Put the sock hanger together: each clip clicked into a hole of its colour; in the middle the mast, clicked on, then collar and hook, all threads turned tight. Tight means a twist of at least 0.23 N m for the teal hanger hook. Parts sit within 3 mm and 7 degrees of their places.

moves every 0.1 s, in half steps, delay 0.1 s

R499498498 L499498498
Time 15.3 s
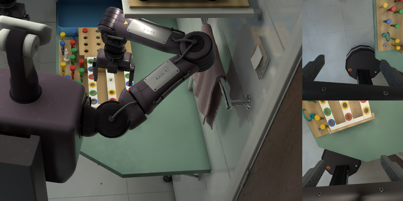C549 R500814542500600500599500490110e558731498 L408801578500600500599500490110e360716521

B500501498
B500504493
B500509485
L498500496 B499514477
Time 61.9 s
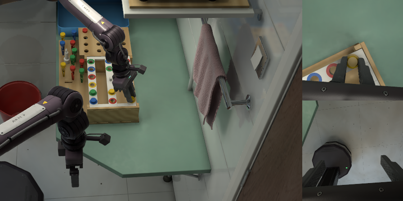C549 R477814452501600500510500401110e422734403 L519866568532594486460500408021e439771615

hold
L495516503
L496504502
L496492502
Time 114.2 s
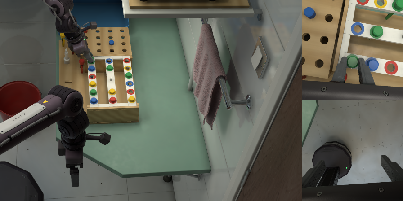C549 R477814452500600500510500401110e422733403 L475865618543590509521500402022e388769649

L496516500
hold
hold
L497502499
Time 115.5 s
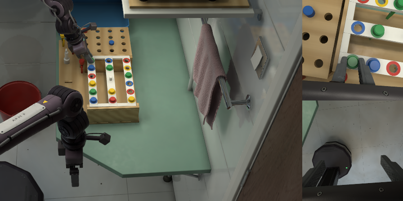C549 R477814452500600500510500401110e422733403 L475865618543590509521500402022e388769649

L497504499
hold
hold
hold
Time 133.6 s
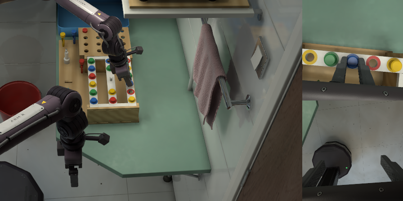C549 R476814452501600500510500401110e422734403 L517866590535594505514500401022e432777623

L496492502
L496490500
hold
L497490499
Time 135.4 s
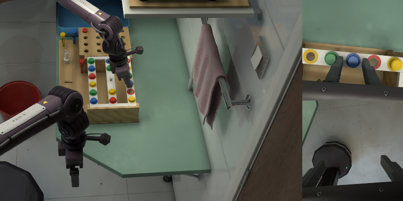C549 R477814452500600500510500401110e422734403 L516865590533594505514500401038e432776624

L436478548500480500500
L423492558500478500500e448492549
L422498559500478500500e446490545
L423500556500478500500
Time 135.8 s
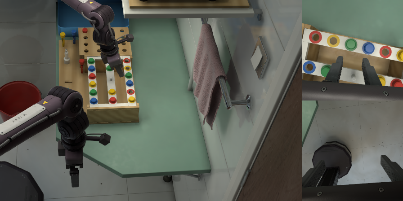C549 R477814452500600500510500401110e422734403 L505859599533594509527500404038e422773634

L423500556500478500500
L423500556500478500500
L423498558500478500500
L423500558500478500500
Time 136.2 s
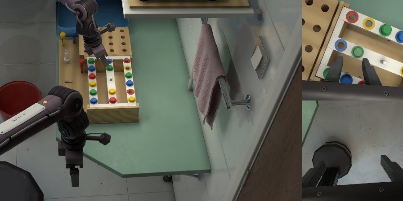C549 R477814452500600500510500401110e422734403 L487859612531594514543500410038e407772643

L423500558500478500500
L423500556500478500500
L423500556501478502500
L423498556501478502500
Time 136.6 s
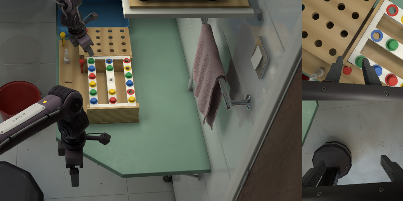C549 R477814452500600500510500401110e422734403 L471859625529594519558499418038e391769649

L423498556500478500500
L423500556500478500500
L423500556500478500500
L423500558500478500500
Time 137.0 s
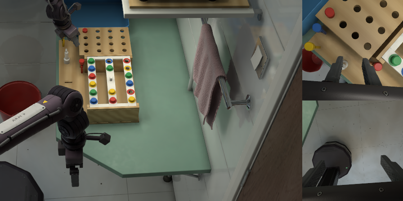C549 R477814452500600500510500401110e422734403 L454859637524594524571500429038e374764651

L428502558500480500500
L450514563500482500500
L476528567500486500500
L498532556
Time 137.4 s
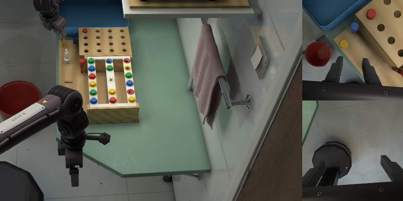C549 R476814452501600500510500401110e422734403 L439860651521594527581499441038e361759649

L513526538
L510514517
hold
hold
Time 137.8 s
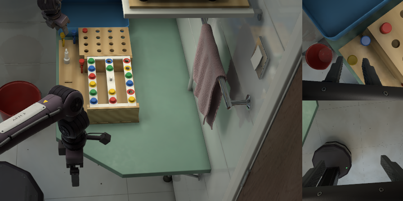C549 R477814452500600500510500401110e422734403 L440867660519594528583500444038e364760650

hold
hold
hold
L501498497
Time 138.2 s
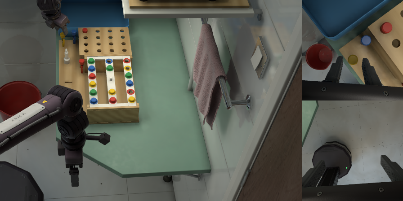C549 R476814452501600500510500401110e422734403 L440866660520594528583500444038e363760650

L501498497
hold
hold
L499518498
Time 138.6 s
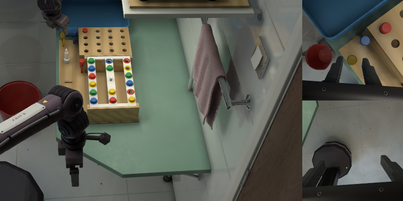C549 R477814452500600500510500401110e422734403 L441866660520594528583500444038e364760650

L499534498
L497524499
L497506499
hold
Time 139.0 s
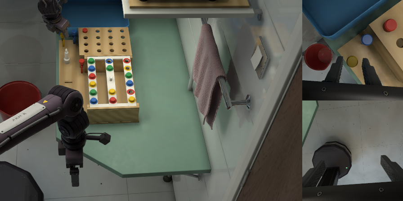C549 R477814452500600500510500401110e422734403 L441871660519594528583500444038e366761650

hold
hold
hold
L500498500500500500463
hold
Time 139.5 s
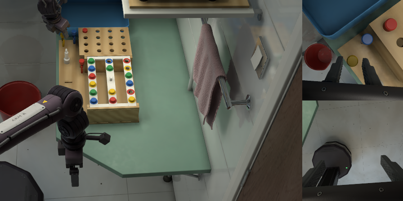C549 R477814452500600500510500401110e422734403 L440871660520594528583500444038e366761650

hold
hold
hold
hold
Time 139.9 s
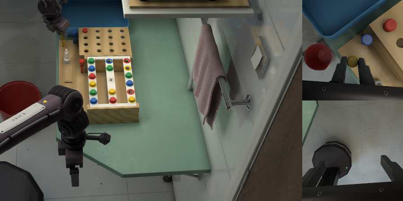C549 R477814452500600500510500401110e422734403 L441871660519594528583500444022e366761650

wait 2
L494478492
L489452485
L484428481e462490494
L482416475e459492493
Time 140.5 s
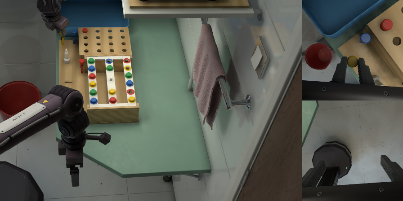C549 R477814452500600500510500401110e422734403 L440866659520594528582500443021e363760650

L483410473e463494491
L491412471501504502500e474498492
L519432465501512502500
L550456456500516500500
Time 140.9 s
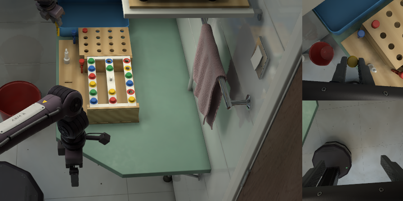C549 R476814452500600500510500401110e422734403 L437847653520594528582500442021e354758647

L574480454500518500500
L582494454501520502500
L583500456500520500500
L581500455499520498500
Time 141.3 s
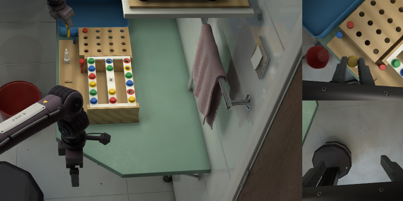C549 R477814452500600500510500401110e422733403 L452842643523594525573500431021e368761650

L581498455500522500500
L581498455500522500500
L582500454502520499500
L585500455501520497500
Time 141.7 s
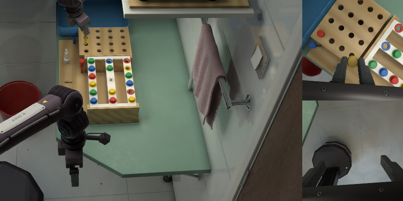C549 R477814452501600500510500401110e422734403 L470842634527594521561500421021e386765650

L583498456499520498500
L582498457500520500500e578504474
L582498454500520500500
L583498456501520497500
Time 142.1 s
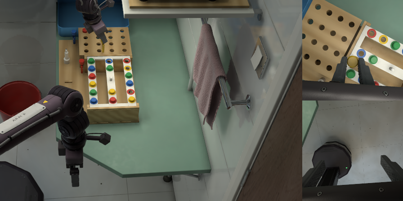C549 R477814452500600500510500401110e422734403 L490842624529594516548500412021e404767645

L579500456499520498500
L576498460500518500500
L560498467502514499500
L540498477501510497500
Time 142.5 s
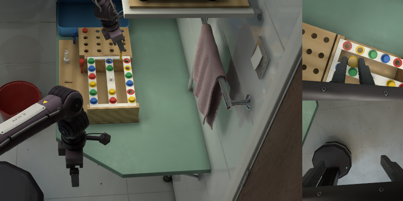C549 R477814452500600500510500401110e422734403 L508842615532594512534500406021e419769637

L517498490499506498500
L504496498
hold
hold
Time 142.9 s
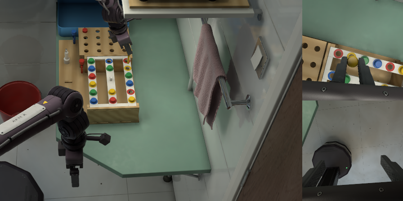C549 R477814452500600500510500401110e422734403 L514842611533594510529500404021e423769634

hold
hold
L496500500
hold
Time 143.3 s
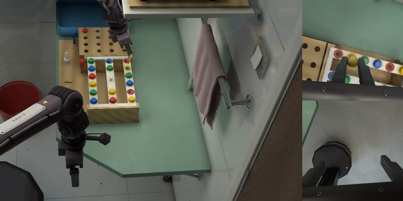C549 R477814452500600500510500401110e422734403 L514842611533594510529500404021e423769633

hold
hold
L496522502
L496548502
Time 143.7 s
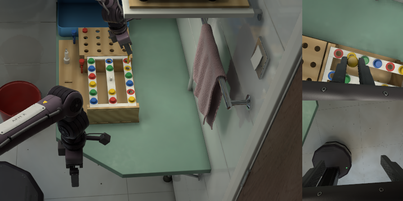C549 R477814452500600500510500401110e422734403 L514843612533594510529500404021e423769634

L496566500500502500500
L497572499e506522490
L498568501
L498554501
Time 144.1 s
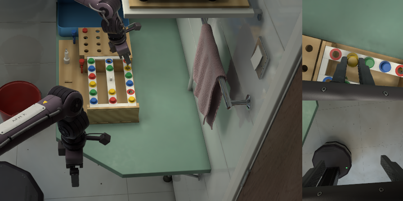C549 R477814452500600500510500401110e422734403 L514858612532594510528500404021e424774632

L497540499
L496530500
L496520500
L496516500
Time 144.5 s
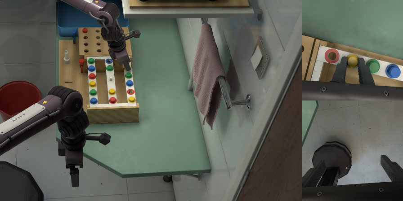C549 R477814452501600500510500401110e422734403 L514866612533594510529500404021e424778631

L496518500
L496516500
L496504500
L496492500
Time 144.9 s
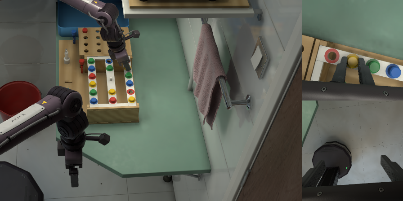C549 R476814452501600500510500401110e422734403 L514866612534594510529500404021e424778631

L496490500
hold
L496490500
hold
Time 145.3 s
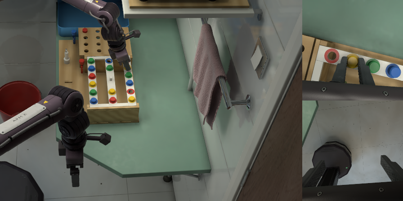C549 R477814452500600500510500401110e422734403 L514866612533594510528500404021e424778631

hold
hold
L498502501500500500516
L498506501
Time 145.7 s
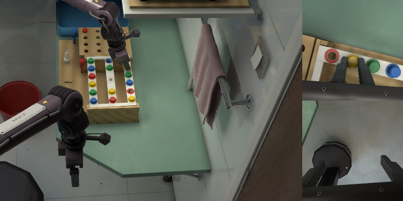C549 R477814452500600500510500401110e422734403 L514865612533594510528500404021e424777631

L497506499
L497500499
hold
hold
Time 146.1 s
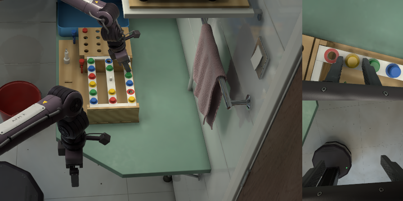C549 R477814452500600500510500401110e422734403 L514866612533594510528500404037e424778631

hold
hold
L496478500
L487458501
L460460508500502500500
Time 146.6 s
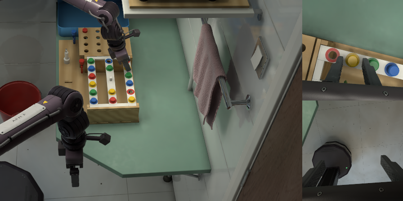C549 R477814452500600500510500401110e422734403 L513863612533594510528500404037e424777632

L429476514500504500500e449480542
L415488516500504500500
L410496516500506500500
L410500516
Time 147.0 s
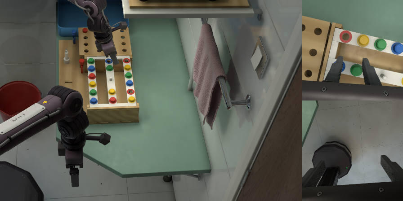C549 R476814452500600500510500401110e422734403 L498859615533594509526500403037e413773640

L413500517500504500500
L413500517498506501500
L412502515498506501500
L414510514500504500500
